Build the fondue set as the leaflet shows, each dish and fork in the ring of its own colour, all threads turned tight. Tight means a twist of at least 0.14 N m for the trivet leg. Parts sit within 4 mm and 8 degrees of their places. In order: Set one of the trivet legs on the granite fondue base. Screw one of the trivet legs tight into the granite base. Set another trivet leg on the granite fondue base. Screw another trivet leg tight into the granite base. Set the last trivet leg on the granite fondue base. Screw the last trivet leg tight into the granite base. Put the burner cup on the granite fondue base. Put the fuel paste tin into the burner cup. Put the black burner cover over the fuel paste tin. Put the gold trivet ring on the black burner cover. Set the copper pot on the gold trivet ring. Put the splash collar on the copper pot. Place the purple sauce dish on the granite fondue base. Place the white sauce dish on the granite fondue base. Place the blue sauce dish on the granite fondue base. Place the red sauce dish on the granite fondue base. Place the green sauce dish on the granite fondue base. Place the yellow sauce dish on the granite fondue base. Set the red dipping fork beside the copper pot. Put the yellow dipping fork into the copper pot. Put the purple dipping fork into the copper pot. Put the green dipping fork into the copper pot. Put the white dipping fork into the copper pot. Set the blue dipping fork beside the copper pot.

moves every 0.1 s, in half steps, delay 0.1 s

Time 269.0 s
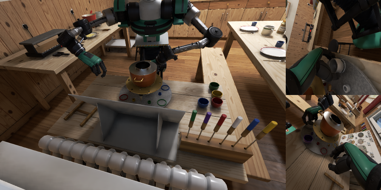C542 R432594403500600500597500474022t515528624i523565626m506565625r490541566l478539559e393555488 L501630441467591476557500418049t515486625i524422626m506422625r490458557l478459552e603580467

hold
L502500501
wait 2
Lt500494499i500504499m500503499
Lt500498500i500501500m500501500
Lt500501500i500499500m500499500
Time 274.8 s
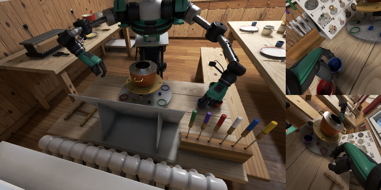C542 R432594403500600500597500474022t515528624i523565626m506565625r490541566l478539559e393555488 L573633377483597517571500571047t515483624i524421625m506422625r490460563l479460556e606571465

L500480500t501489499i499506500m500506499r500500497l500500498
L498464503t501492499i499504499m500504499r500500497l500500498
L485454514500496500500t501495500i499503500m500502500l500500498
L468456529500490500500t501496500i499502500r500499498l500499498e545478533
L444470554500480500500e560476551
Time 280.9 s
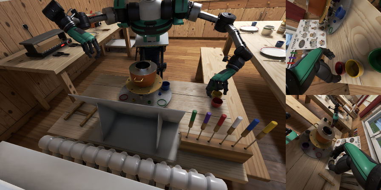C542 R432567403499600500597501474022t515528624i523565626m506565625r490541566l478539559e395545484 L591623382504591459600500509068t515495624i524412626m506412625r490459566l479461559e624563481

hold
hold
hold
L499512494
L500524490500502500500
L500536486
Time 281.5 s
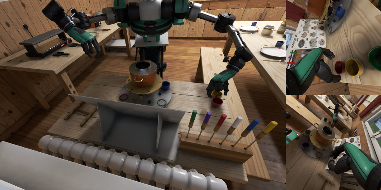C542 R432567404499600500597501474022t515528624i523565626m506565625r490541566l478539559e395545484 L591625381504591459600500509068t515495624i524412626m506412625r490459566l479461559e623564480

L501540481t500498500i500502500m500502500
L501538484t500496500i500501500
L501528488t501487500i499505500m500506500r500500498l500500498
L502514494t500496500i500503500m500504500r500501501l501500500
Lt500496500i500504500m500505500l500500501
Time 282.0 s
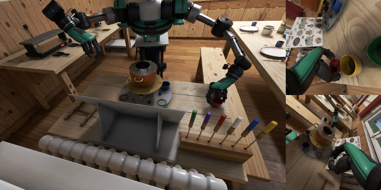C542 R432567404499600500597501474022t515528624i523565626m506565625r490541566l478539559e395545484 L591633377503591460600500508055t516486625i523416626m506417625r490460565l479461559e618568476

Lt499504500i500504500m500505500l500500501
Li500504500m500505500
Li500504500
Lt500492499m500503499r500499499
Lt502477497i499509499m500509498r500500497l500500498
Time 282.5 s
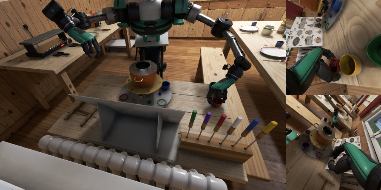C542 R432567404499600500597501474022t515528624i523565626m506565625r490541566l478539559e395545484 L591633377503591459600500508052t515489624i524421626m506422625r490460566l479461560e618568476

Lt503464492i499516497m500515496l501500497
Li499518496m500516495r500500497
L500496500t502471493i499517497m500516496r500500497l501499497
L500480500t501477495i499512498m500512497r500500497
L499462502t500483497i499509499m500508498r500500497l500500498
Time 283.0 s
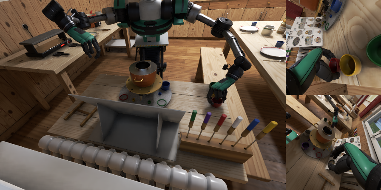C542 R432567404499600500597501474022t515528624i523565626m506565625r490541566l478539559e395545484 L591633377503591460600500508047t515485624i524422625m506424625r491460562l479460556e618568476

L494442505t500488498i499507499m500506499r500500497l500500498
L485430514t500491499i499505499m500504499l500500498
L462428537t500493500i499504500m500503500r499499498l500499498e534460535
L437432564t500494500i499503500
L420442581t500492499i499505499m500504499r500498500
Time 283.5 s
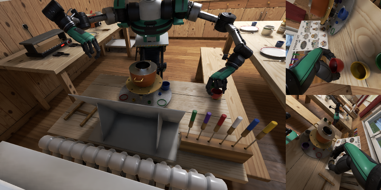C542 R432567403499600500597501474022t515528624i523565626m506565625r490541566l478539559e395545484 L586617382504591459600500509050t515487624i524421625m506423625r490460558l479460553e623562480

L416446588t500489499i499506499m500506499r500498499l500499499
L413450588t500488499
L414450587t500486499i499507500m500506499r500499498
L412450585
L409448583t500488498i499506499
